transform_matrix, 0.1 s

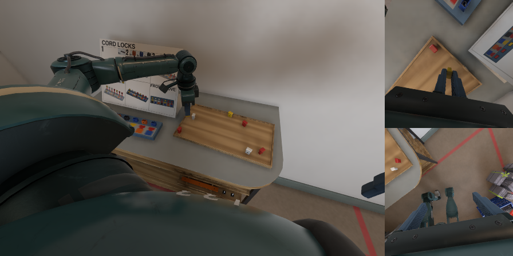R 343 -176 1032, 0 0 -100, 0 -100 0, 110. L 449 375 851, 0 -1 -100, 67 74 -1, 13. Base. Head 40 48. Camera 90 50 1281, 52 43 -74, 64 -77 0
right matrix: 1.000 0.000 0.000 0.343 0.000 -1.000 0.000 -0.176 0.000 0.000 -1.000 1.032; gripper: 0.110
left matrix: -0.744 0.668 -0.002 0.449 0.668 0.744 -0.008 0.375 -0.004 -0.007 -1.000 0.851; gripper: 0.013
base: 0.000 0.000 0.000
head: 0.690 0.837

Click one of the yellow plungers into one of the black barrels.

left matrix: -0.734 0.679 -0.002 0.440 0.679 0.734 -0.008 0.390 -0.004 -0.007 -1.000 0.861; gripper: 0.000
